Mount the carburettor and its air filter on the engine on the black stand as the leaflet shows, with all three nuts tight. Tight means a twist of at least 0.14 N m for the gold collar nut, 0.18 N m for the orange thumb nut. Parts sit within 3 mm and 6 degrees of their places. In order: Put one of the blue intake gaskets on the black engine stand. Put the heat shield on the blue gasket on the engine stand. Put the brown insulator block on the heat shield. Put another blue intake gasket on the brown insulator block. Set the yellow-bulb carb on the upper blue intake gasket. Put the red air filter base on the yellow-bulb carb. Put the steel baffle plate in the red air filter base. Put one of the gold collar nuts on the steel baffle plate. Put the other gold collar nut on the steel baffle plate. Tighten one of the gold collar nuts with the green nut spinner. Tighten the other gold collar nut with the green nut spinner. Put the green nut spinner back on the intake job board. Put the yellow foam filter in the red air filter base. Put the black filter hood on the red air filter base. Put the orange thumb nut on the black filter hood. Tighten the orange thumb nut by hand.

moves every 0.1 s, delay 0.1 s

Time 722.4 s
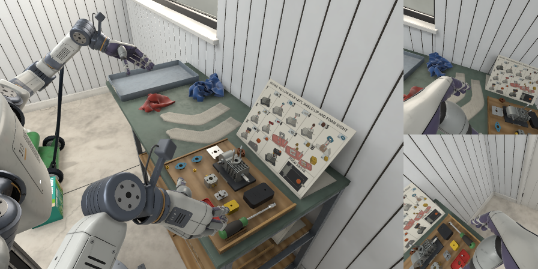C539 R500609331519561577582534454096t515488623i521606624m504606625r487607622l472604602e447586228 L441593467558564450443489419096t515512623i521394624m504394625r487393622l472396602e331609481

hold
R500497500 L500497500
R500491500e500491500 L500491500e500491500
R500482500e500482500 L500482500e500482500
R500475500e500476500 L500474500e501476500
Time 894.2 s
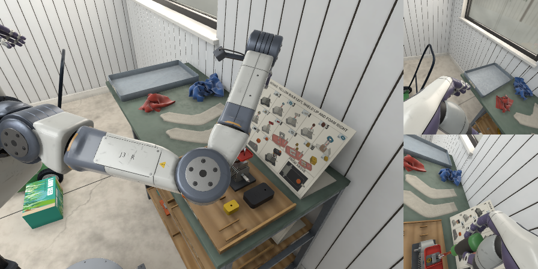C539 R536595413500600501520500598024t511527624i525564625m506570625r490542556l478542551e501585325 L323574482576564508519490402096t515512623i521394624m504394625r487393622l472396602e237589412

hold
hold
hold
R499499499500520500500
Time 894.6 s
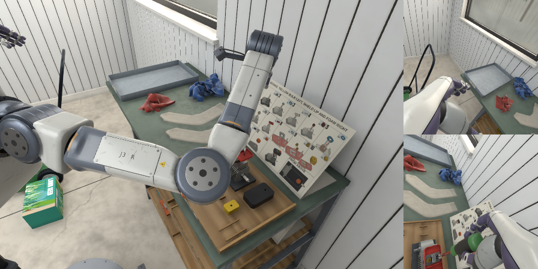C539 R536595413500600500520500598024t512527624i525564625m506569625r490542556l478542551e501584325 L323574482576564508519490402096t515512623i521394624m504394625r487393622l472396602e237589412

R499499498500536500500t512523492i497490497
R499499499500532499500
R499499500500515499500
R500499500500504500500
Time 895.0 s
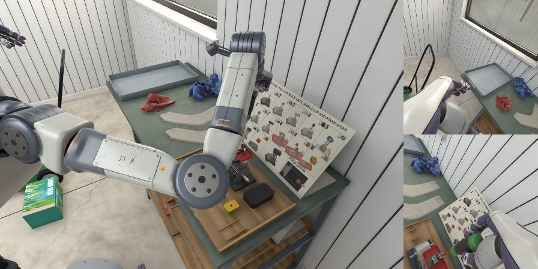C539 R536595412500600500551500586024t512527624i524564625m506569625r490542556l478542551e500587324 L323574482576564508519489402096t515512623i521394624m504394625r487393622l472396602e237589412

hold
hold
R500499500500525500500
R500499500500545500500t513523492m499487496
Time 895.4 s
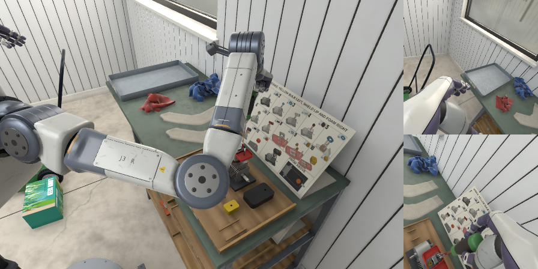C539 R536595412500600501553500585024t512527624i524564625m506569625r490542556l478542551e500587324 L323574482576564508519490402096t515512623i521394624m504394625r487393622l472396602e237589412

R500499500500540499500
R500499500500519500500
R501499500500505500500t515524492
R501499499
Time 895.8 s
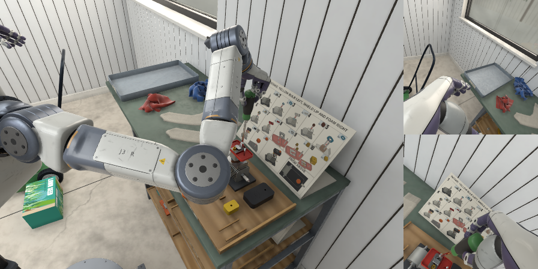C539 R536595413500600501583499556024t511528624i524564625m506569625r490542556l478542551e501583325 L323574482576564508519489402096t515512623i521394624m504394625r487393622l472396602e237589412

hold
hold
R500499500500521501500
R501499500500537501500
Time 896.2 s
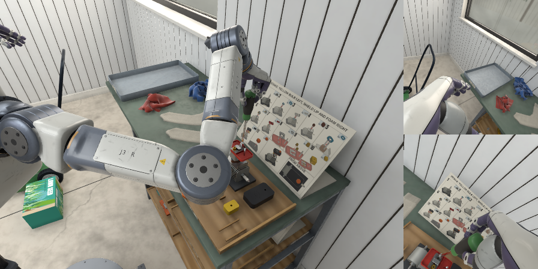C539 R536595412500600501583499555024t511528624i524564625m506569625r490542556l478542551e501583325 L323574482576564508519489402096t515512623i521394624m504394625r487393622l472396602e237589412

R501499499500533500500
hold
hold
hold
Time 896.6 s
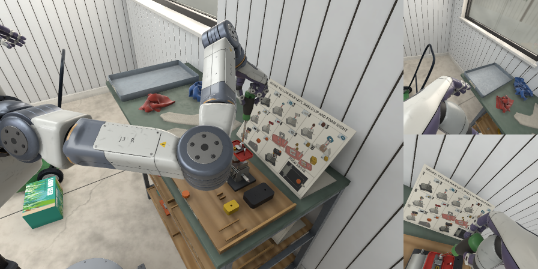C539 R536595413500600501597500525024t509528624i524563625m506569625r490542556l478542551e502575328 L323574482576564508519489402096t515512623i521394624m504394625r487393622l472396602e237589412

R501499499499513500500
R500499499499523500500
R500499500499521500500i497490496
R501499499500511500500
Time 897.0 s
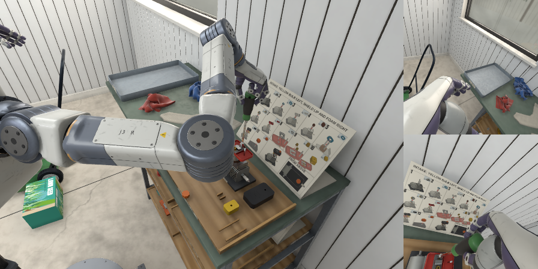C539 R536595412500600500599500512024t509528623i525563625m506569625r490542556l478542551e502571329 L323574482576564508519490402096t515512623i521394624m504394625r487393622l472396602e237589412

hold
hold
hold
R500499499500515501500
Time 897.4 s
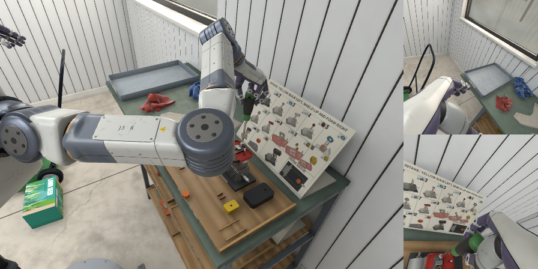C539 R536595412501600500600499504023t508528623i525562624m506569625r490542556l478542551e502568331 L323574482576564508519489402096t515512623i521394624m504394625r487393622l472396602e237589412

R500499499500527501500
R500499499500524500500
Rt520524492m499486494
Rt519526491i497490497m499483494
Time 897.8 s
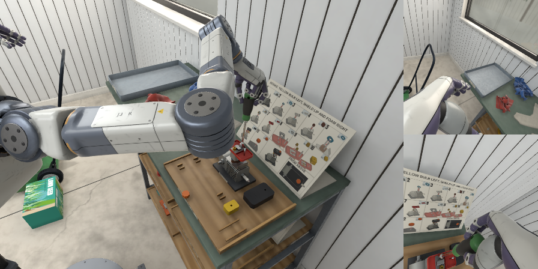C539 R536595413500600501598500482023t508528623i524561624m506570625r490542556l478542551e502561335 L323574482576564508519489402096t515512623i521394624m504394625r487393622l472396602e237589412

Rt510523492
hold
R499499500500495500500t509521493i498494498m500486495
R498499502500484500500t508519494i498495499m500487496
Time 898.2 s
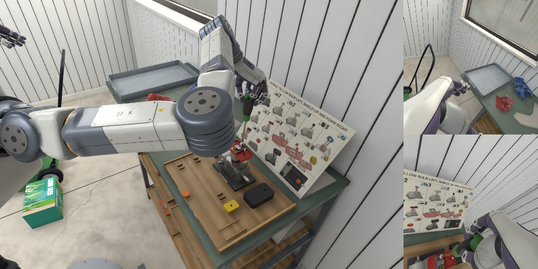C539 R536595413500600501598500480020t517529624i523560624m505569625r490542556l478542551e502560335 L323574482576564508519489402096t515512623i521394624m504394625r487393622l472396602e237589412

R498499502500480500500t504510497i499497499m500493498
R499500501500486500500t498500500i500499500m501500500
R500500499500493500500t497497500i500501499m500503500
R499500499500496500500t497496500i500503500m500505500
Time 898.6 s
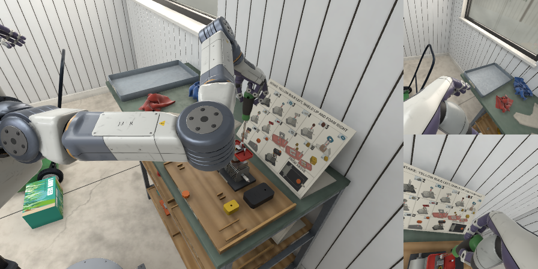C539 R536595413501600501600499500023t518528624i523561625m505570626r490542556l478542551e502565332 L324574482576564508519490402096t515512623i521394624m504394625r487393622l472396602e237589412

R499500499500485501500t499492500i500510500m500507500r500499502l500499501
R500500498500466501500t499494500i501510501m501505500r500497503l501497503
R501500497500451500500t499496500m501499499r500499506l501498505e495551480
R502501496500445499500t499499500r500499504
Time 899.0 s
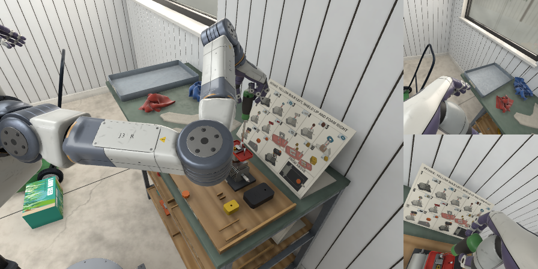C539 R535595413499600500598500521037t516521624i523570625m505576626r490541558l478540552e502573328 L323574482576564508519489402096t515512623i521394624m504394625r487393622l472396602e237589412

R501501498500445499500i500501500m500498500r500500503l500500502
R500501500500445500500r500500502l500500502
R499500501500445500500r500500502
R500500501500445500500r500500502
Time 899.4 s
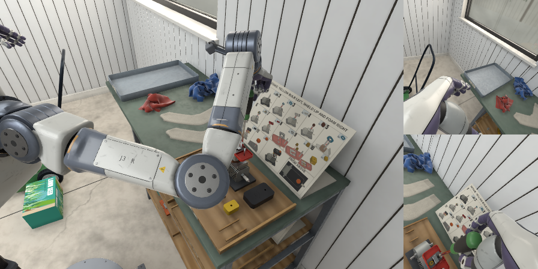C539 R536595412500600500550500587038t516520624i524573625m506574625r490540563l478539557e500587324 L323574482576564508519490402096t515512623i521394624m504394625r487393622l472396602e237589412

R500499500501453499500t499510500i500495500m501490500r500500503l501500503
R501499500501468499500
R500500499500484500500t500504500i500495500m500495500
R500500500500493500500i499500500m500499500
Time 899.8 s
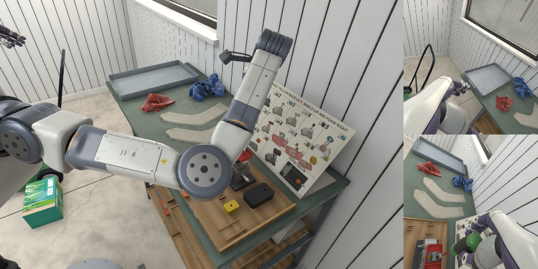C539 R536595412500600501500499600027t515526624i524569625m507567626r490540566l479539559e501583326 L323574482576564508519490402096t515512623i521394624m504394625r487393622l472396602e237589412

Rt501505499i499498500m500497499r500500499l500500499
R500500500500500500500t501512497i499496499m500494498r500500497l500500497
Rt501515496i500493498m499493497
Rr500500497l501500497
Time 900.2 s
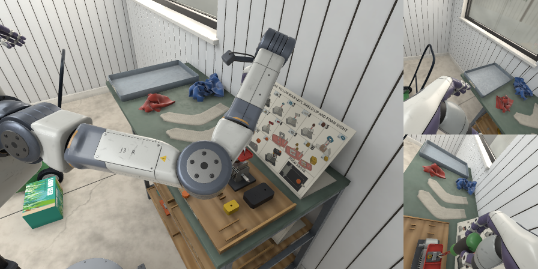C539 R536595412500600501494499600025t515527624i523569626m507566626r490540565l479539559e501582326 L323574482576564508519489402096t515512623i521394624m504394625r487393622l472396602e237589412

Ri499493498m500492497r500500497
Rr500500497l501501498
Rr500500497l500500498
R500500500500496500500t501520494i499490498m499490496r500500497l500500498
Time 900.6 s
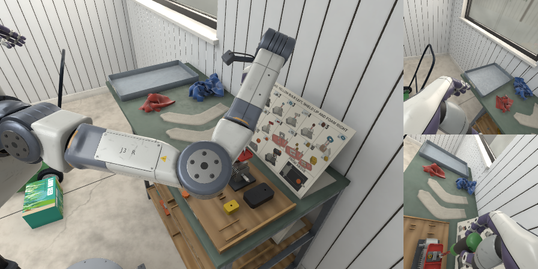C539 R536595412500600501494499600024t515527624i523568625m507565625r491540561l480540555e501582326 L323574482576564508519489402096t515512623i521394624m504394625r487393622l472396602e237589412

R500500500500487500500t501522493m499489496l500500498
R500499500500482500500i499489497r499501498l500501498
R500499500500481500500r499501498
R500498500l500501499
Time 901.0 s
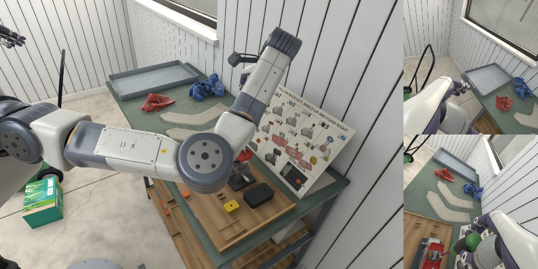C539 R536595412500600501478499597023t517528624i524568625m506564625r490541558l479540552e502578327 L323574482576564508519490402096t515512623i521394624m504394625r487393622l472396602e237589412

R499497500500500500500t497522493r500501499l500501499
R499494500500507500500
R499492499500509500500
R499489499500507500500t496522492m500491496r500501499l500501499
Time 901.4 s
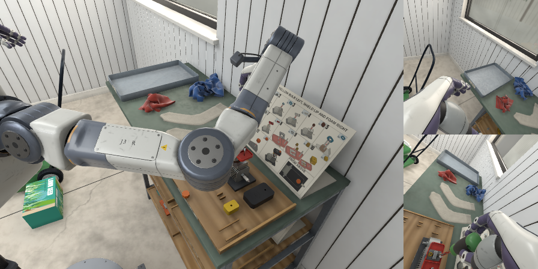C539 R536595412500600500478500597023t518528624i524568625m506564625r490541557l478541551e502576328 L324574482576564508519489402096t515512623i521394624m504394625r487393622l472396602e237589412

R498485500
R498486500
hold
R499499499
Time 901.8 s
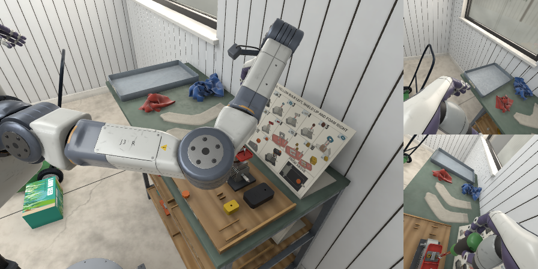C539 R536590412500600500482500598023t512529624i524567625m506566626r490542556l478542551e502576328 L323574482576564508519489402096t515512623i521394624m504394625r487393622l472396602e237589412

Rt503521493m500488495r500501500
hold
hold
hold
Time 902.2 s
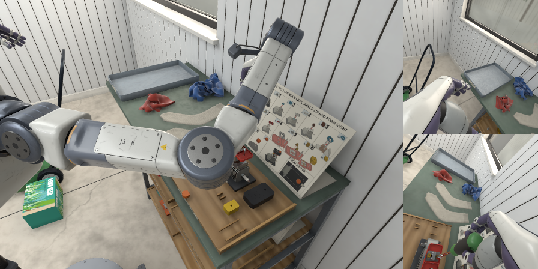C539 R536590412500600500482500598023t512529624i524567625m507566625r490543556l478542551e502575328 L324574482576564508519489402096t515512623i521394624m504394625r487393622l472396602e237589412

hold
R499500500t504521493
hold
hold
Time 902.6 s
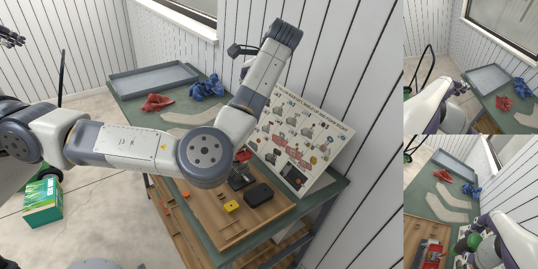C539 R535590412500600500482500598023t513528624i524567625m507566625r490543556l478542550e502576328 L323574482576564508519490402096t515512623i521394624m504394625r487393622l472396602e237589412

hold
hold
R499494495502500500500t504521493
R498490490505499500500
R498493480510499501500e496534493
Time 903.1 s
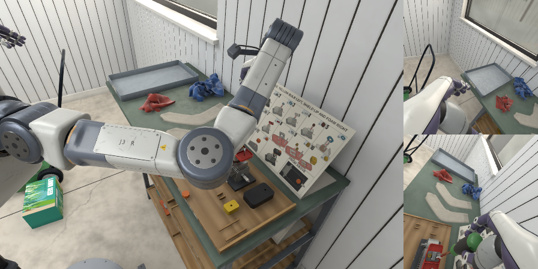C539 R535590412500600501482499598023t513528624i524567625m507566625r490543556l478542551e502576328 L323574482576564508519489402096t515512623i521394624m504394625r487393622l472396602e237589412

R497500471513498503500e491549490
R497506463516498504500e486558490
R497506463517498503500
R497506464517498503500
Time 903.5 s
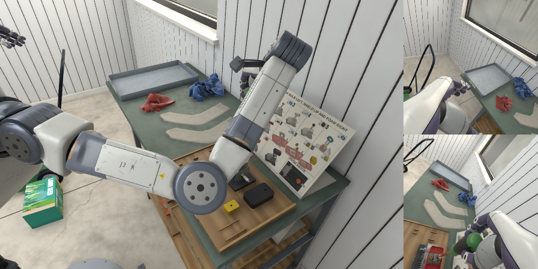C539 R534589404497599514480486597023t514528624i524567625m507566625r490543556l478542550e499593325 L323574482576564508519489402096t515512623i521394624m504394625r487393622l472396602e237590413

R497506468515498503500
R497508477510498502500t504521493
R498510488506499501500
R499509495
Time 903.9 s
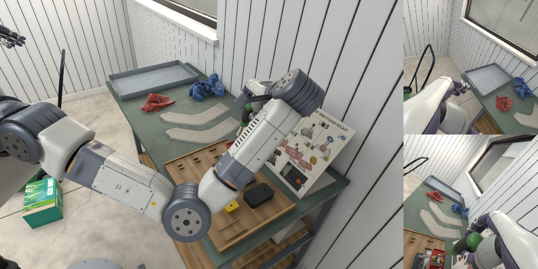C539 R533592391493593537479462590023t514528624i524567625m507566625r490543556l478542550e492610323 L323574482576564508519490402096t515512623i521394624m504394625r487393622l472396602e237589412

R500506498
hold
hold
hold
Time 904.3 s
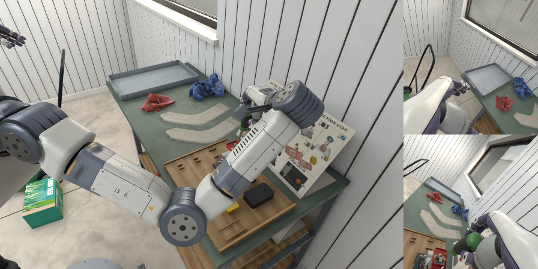C539 R533594389493592539479461589023t515528624i524567625m507565625r490543556l478542550e491613323 L323574482576564508519489402096t515512623i521394624m504394625r487393622l472396602e237589412

R501504499500499501500
R502509499501497501500
R502508501502491498500
R500503504502488496500
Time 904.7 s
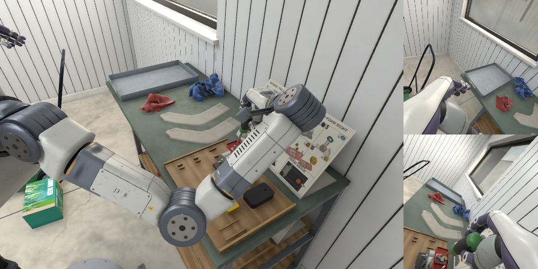C539 R533596389491592539477460589023t515528624i524567625m507565625r490543556l478542550e491613323 L323574482576564508519490402096t515512623i521394624m504394625r487393622l472396602e237589412

R499502506499505502500
R498502507497522509500
R497501509498508503500
R497499512499484493500
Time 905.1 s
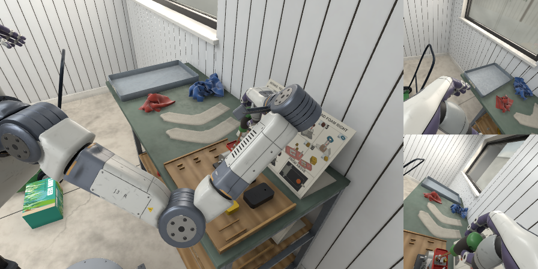C539 R533596391491592539487460591023t515528624i524567625m507565625r490543556l478542550e490614323 L323574482576564508519490402096t515512623i521394624m504394625r487393622l472396602e237589412

R497497519493490494500e513477501
R496495526486511500500
R493495531482513500500
R491496532481501496500
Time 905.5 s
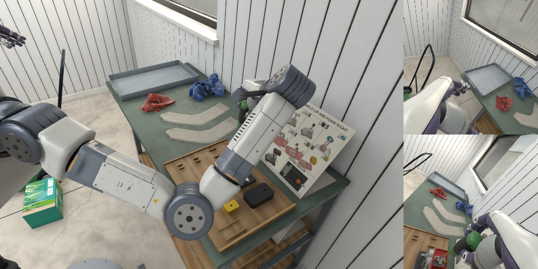C539 R531594398494596527482472594023t516529624i524568625m507565625r490543556l478542550e494607323 L324574482576564508519490402096t515512623i521394624m504394625r487393622l472396602e237590413

R493498530482498495500
R495499525485503496500
R497499515491505498500
hold
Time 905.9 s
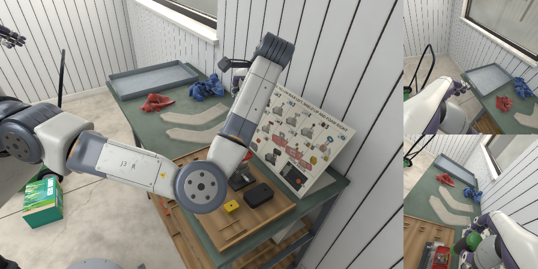C539 R529594407499600506481494598023t516529624i524568625m507565625r490543556l478542550e500591325 L323574482576564508519489402096t515512623i521394624m504394625r487393622l472396602e237590413

hold
hold
Rt500520494i498488497m499489496
hold
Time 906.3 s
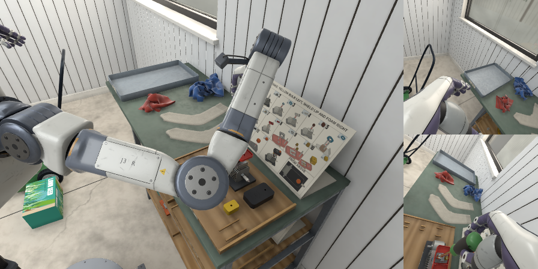C539 R529593408500600503483497599023t516529624i524568625m507565625r490543556l478542550e500589325 L323574482576564508519490402096t515512623i521394624m504394625r487393622l472396602e237590413

hold
hold
R500500500
hold
hold
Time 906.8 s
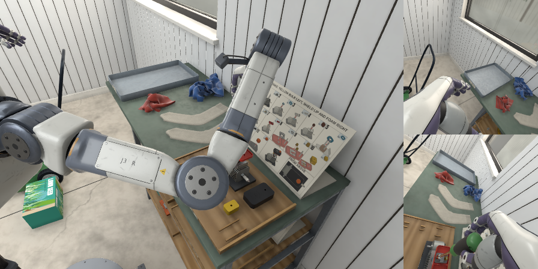C539 R529593408500600503483497599023t515528624i524567625m506565625r490543556l478542550e500589326 L323574482576564508519490402096t515512623i521394624m504394625r487393622l472396602e237589413

R500499501
hold
R500499500500511500500
R500500499500529500500
R500501498500545500500
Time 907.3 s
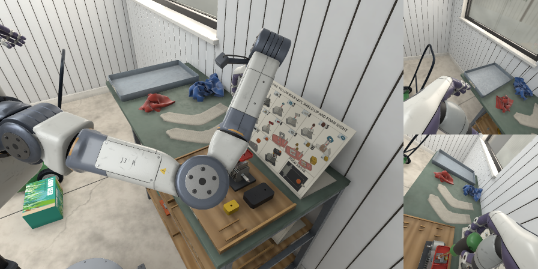C539 R529593408500600503487497599023t515528624i524567625m506565625r490543556l478542550e500589325 L323574482576564508519489402096t515512623i521394624m504394625r487393622l472396602e237589413

R499501498500554500500
R499500499500557500500e498501493
R499500500500556500500t503522493
R499500500500553500500
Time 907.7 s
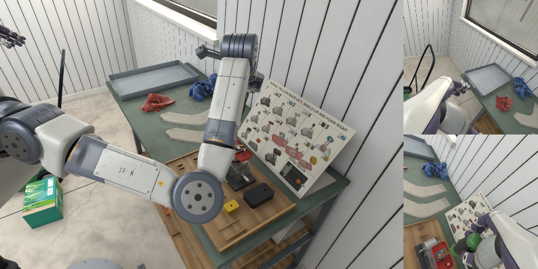C539 R529594408501600502551498586023t514528624i524567625m506565625r490543556l478542550e498595323 L323574482576564508519490402096t515512623i521394624m504394625r487393622l472396602e237589413

R499500500500545499500
R499501501500529499500
R500503501500506500500
R500504500500493500500
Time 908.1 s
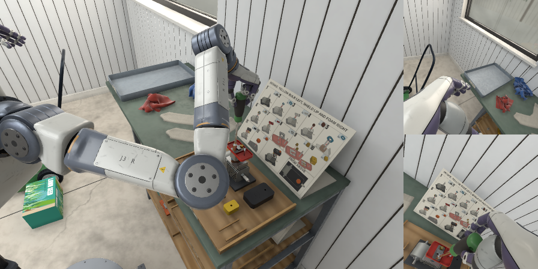C539 R529594408503600501591497542023t514528624i524567625m506565625r490543556l478542550e500587324 L323574482576564508519489402096t515512623i521394624m504394625r487393622l472396602e237589413

R501503499
R501503499500497500500
hold
R500503501
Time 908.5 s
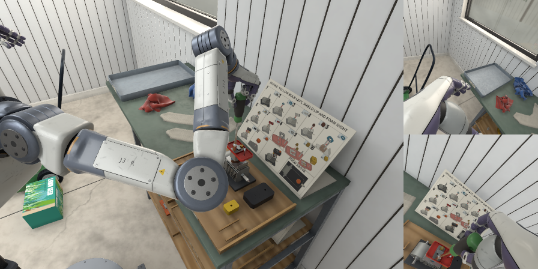C539 R529594407503600501588496547023t515528624i524567625m506565625r490543556l478542550e500589324 L323574482576564508519490402096t515512623i521394624m504394625r487393622l472396602e237589412

Rt502516496i498492498m500492497
R500503500499498501500t501506499i499497499m500497499
R501503500499496501500t500499500i500501500m500501500
R501502501500496501500t500497500i501503500m500503500
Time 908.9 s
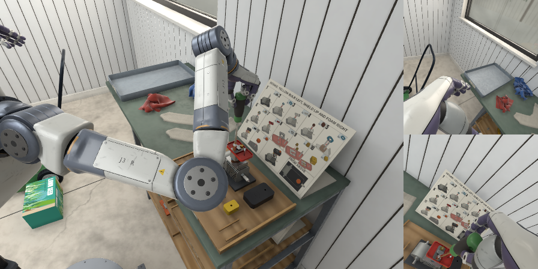C539 R529594408503600501588497548024t515527624i524567625m506565625r490543556l478542550e500589324 L323574482576564508519489402096t515512623i521394624m504394625r487393622l472396602e237589412

R501502501500492501500t500495500i500505500m500505500
R501501501499475501500t500494500i500506500m500508500r500498503l500498504
R501500501499456501500i500503500m500506500r500498506l500499503
R501499501500446501500t500498500m500503500r500500505l501498505e497510498
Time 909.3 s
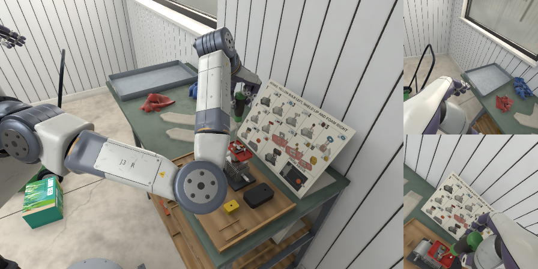C539 R529595408502600501583498555032t515523624i524572625m506569625r490543556l478542551e499592323 L323574482576564508519489402096t515512623i521394624m504394625r487393622l472396602e237589413

R501499501500444501500r500500502l500499502
R500499501500444501500m500499500r500500502l500500502
R500499501500444500500l500500502
R499499501500444500500r500500502
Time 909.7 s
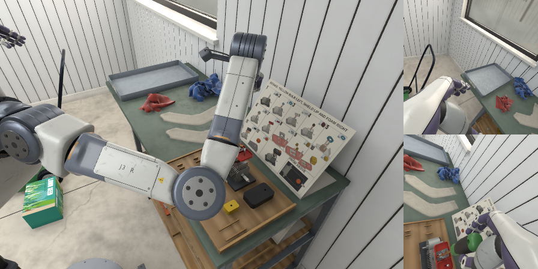C539 R529594408500600500518500598039t515520624i524574625m506574625r490541562l478540556e499592324 L323574482576564508519490402096t515512623i521394624m504394625r487393622l472396602e237590413

R499499501500444500500r500500502l500500502
R499499500500444500500
R500499499500447500500t500505500i499494500m500495500r500499502l501499502
R500499500501460500500t500510500i499489500e500444525
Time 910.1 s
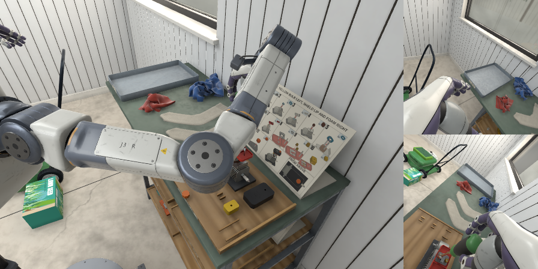C539 R529594409500600500454500589038t515520624i524574625m506573625r490541564l478540558e502574328 L323574482576564508519490402096t515512623i521394624m504394625r487393622l472396602e237590413

R499499501501480500500t500506500i500495500m500495500
R500501500500512500500t500499500i500498500m500498500
R501501499500539500500t501504499i500498499m500497499
R501501499501557500500t501510498i499495499m500495498r500500497l500500498
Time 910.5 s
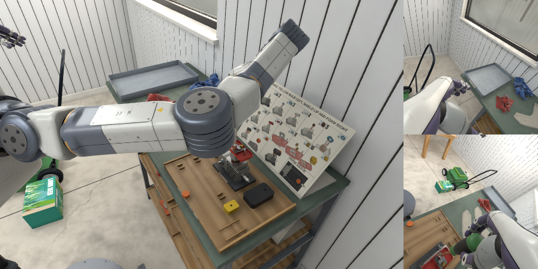C539 R528594409501600499423501564029t515524625i524568626m506569626r490540566l479539560e502562333 L323574482576564508519489402096t515512623i521394624m504394625r487393622l472396602e237589412

R500500501501564500500t502515497i499494499m500494498l501500497e492578483
R501500502500566500500r500500497
R500500501500566500500t501515496i499493498m500493498r500500497l501501497
R500500500500565500500i499492498
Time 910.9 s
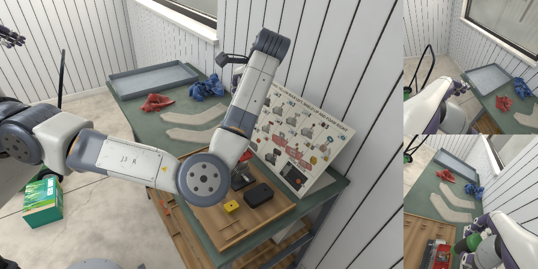C539 R529594408500600500483500599026t515526624i524567625m506568625r490540563l479539557e500589326 L324573481576564508519490402096t515512623i521394624m504394625r487393622l472396602e237590413

R500500499500565500500r500500497l500500498
R500500499500565500500r499500497l500500498
R500500500499565500500
R500500501499566500500t502514497r500501498l500501498
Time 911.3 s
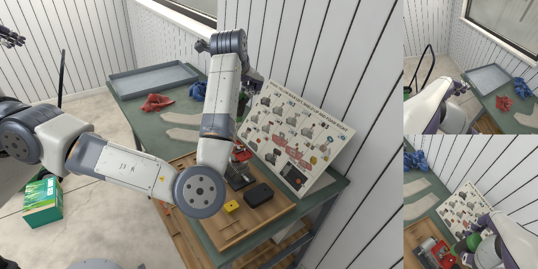C539 R529594408499600501573500568026t514526624i524567625m507568625r490540559l479539554e499592324 L323574482576564508519490402096t515512623i521394624m504394625r487393622l472396602e237590413

R500500501499565500500t502512497i499494498
R500500500499550499500t501505499i499497499m500497499l501500500
R500500499499528499500t500499500i500501500m500501500r500499501l500499501
R500500499500493500500t500498500i500503500m500503500
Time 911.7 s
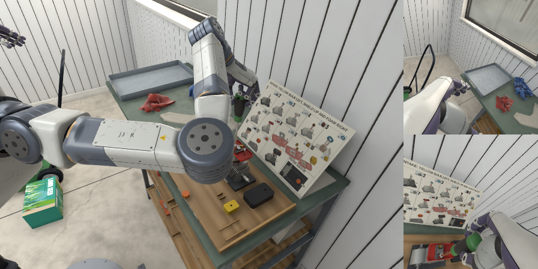C539 R529594409500600501600500493027t515526624i524567625m506568625r490541558l479540552e502569330 L323574482576564508519489402096t515512623i521394624m504394625r487393622l472396602e237590413

R501500500500462501500t500496500i500505500m500505500e498548485
R501500500500441501500
R501501499500435500500i500504500r500500502l501500501
R500500500500434499500i500502500l500500503e490547490
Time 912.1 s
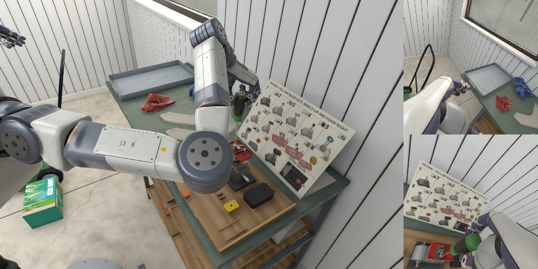C539 R529594409499600500599501517034t515523624i524571625m507572625r490540559l479539553e501581326 L323574482576564508519489402096t515512623i521394624m504394625r487393622l472396602e237590413

R500500501500435499500r499501504l500500503
R500500500500436499500r500500504l500499503
R499500500501435500500r500501503l501499502
R500500500501434500500r500500502l500500502
